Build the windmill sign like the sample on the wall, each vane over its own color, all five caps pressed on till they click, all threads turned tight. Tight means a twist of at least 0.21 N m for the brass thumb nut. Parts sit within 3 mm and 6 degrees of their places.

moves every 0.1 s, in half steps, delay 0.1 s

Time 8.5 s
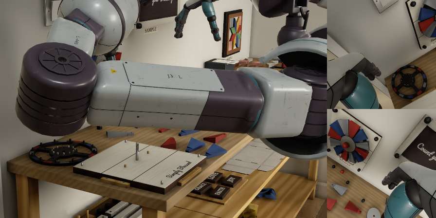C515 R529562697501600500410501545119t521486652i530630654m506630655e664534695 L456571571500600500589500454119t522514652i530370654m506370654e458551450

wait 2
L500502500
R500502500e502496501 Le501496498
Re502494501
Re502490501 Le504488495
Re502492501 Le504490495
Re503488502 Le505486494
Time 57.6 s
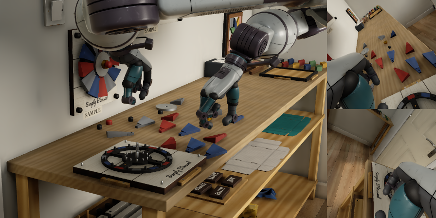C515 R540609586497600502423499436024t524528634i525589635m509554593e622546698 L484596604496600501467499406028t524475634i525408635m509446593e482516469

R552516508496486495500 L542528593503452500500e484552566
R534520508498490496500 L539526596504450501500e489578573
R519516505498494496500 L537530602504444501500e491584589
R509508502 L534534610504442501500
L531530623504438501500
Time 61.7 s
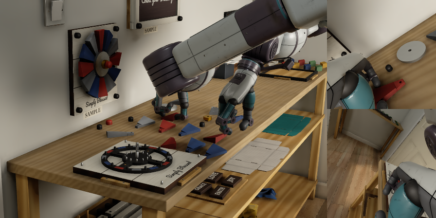C515 R550612588500600500429500430024t524528634i525589635m509554593e631544702 L508634696494600503590506456020t524470634i525414636m509446593e505566571

Lt500501499i500501499
Lt501497498i501505498m500500498
Lt501490496i501510495m500501496
Lt501485495i502514494
Li502515494m500500496
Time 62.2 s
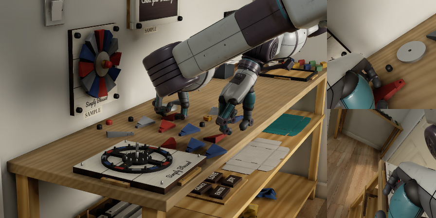C515 R550612588500600500429500430024t524528634i525589635m509554593e631544702 L508634696494600503590506456018t524470633i526416635m509446591e505566571

L500494500t501483494i503517493m500500496
L500486500i503518493m500500496
L500474500i503518492m500500496
L500470500t501482493m500500496
L500478500m500500496
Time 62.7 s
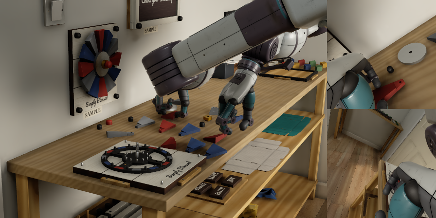C515 R550612588500600500429500430024t524528634i525589635m509554593e631544702 L508632696494600503590506456018t524470634i525417636m509446585e504566571

Lm500500496
Lm500499497
hold
L500496497500502500500
L492488478500510500500e475486473
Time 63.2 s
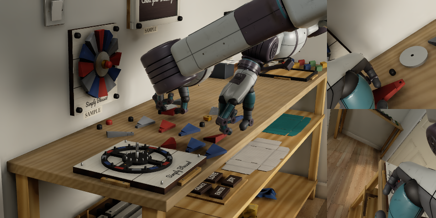C515 R550612588500600500429500430024t524528634i525589635m509554593e631544702 L508629696494600503590506456018t524469634i525417636m509445579e504565571

L480480454498520499500e453480443
L464480422497534500500e433474400
L455486397496546499500e425470368
L448488381496552499500e423460347
L447488378497552498500e433454345
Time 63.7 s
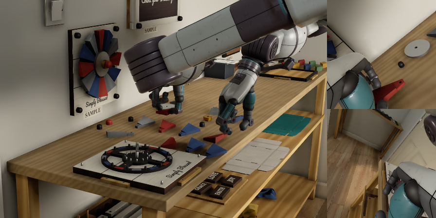C515 R550612588500600500429500430024t524528634i525589635m509554593e631544702 L503625683494600502578506438018t524469634i525417636m509445579e492560554

L450488378497552498500e443448345
L451486381497554500500e455440349
L451488381497554500500e466434355
L449488380496552499500e475428362
L449488377497552498500e483422371
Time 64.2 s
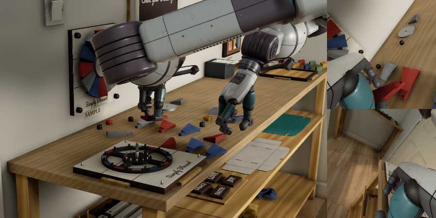C515 R550612588500600500429500430024t524528634i525589635m509554593e631544702 L491622653493600502542505409018t524469634i525417636m509445579e479547516

L449486380498552499500e491420381
L453486388498550499500
L457488396497546500500
L456490403497542500500e504436430
L460490408499540502500e507448435
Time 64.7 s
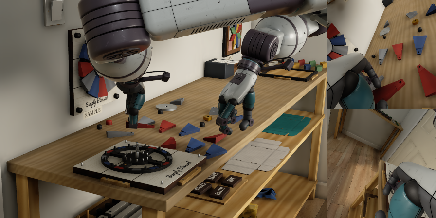C515 R550612588500600500429500430024t524528634i525589635m509554593e631544702 L479620624493600503499503400018t524469634i525417636m509445579e477529488

L460490411500540500500e512468441
L461496407497542500500e521494437
L458496404497542500500
L468514417497536500500
L476530443500524500500
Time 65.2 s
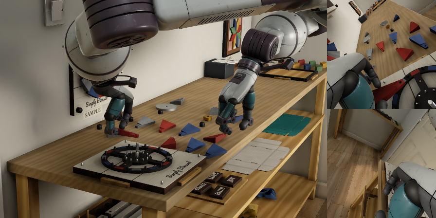C515 R550612588500600500429500430024t524528634i525589635m509554593e631544702 L469618600492600505464502407018t524469634i525417636m509445579e481522472

L486530472500512500500
hold
hold
hold
hold
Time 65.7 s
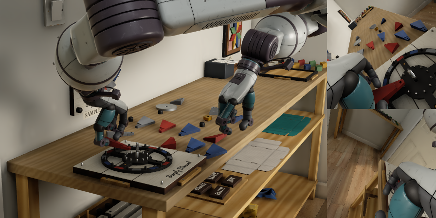C515 R550612588500600500429500430024t524528634i525589635m509554593e631544702 L466622593493600506454502411018t524469634i525417636m509445579e483524469

hold
hold
L500500500
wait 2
R492506529500516500500t500498500i500502500 L500504500497504500500
R484512563500532500500t500497500i500503500 L499508502496506499500
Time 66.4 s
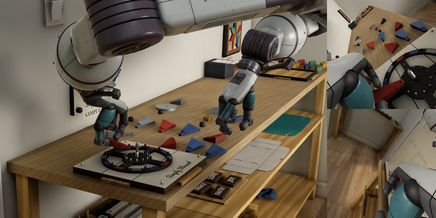C515 R550612588500600500429500430024t524528634i525589635m509554593e631544702 L466622593493600506454502411018t524469634i525417636m509445579e483524469

R476518600500548500500 L500508503
R473520620500560500500 L500506503
R468522632501566498500e575518507
R467522634503568500500e560516504
R466522633503568500500e548518500
